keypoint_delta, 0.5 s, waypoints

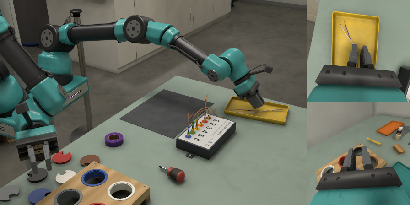R -272 515 676, 35 15 -92, -93 0 -36, 20. L 377 644 1188, 55 78 -31, -49 1 -87, 12. Camera 684, -1 47 88, 100 2 0

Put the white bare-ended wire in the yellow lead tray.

R500500500559500522442500477 L472393542471504462519500532
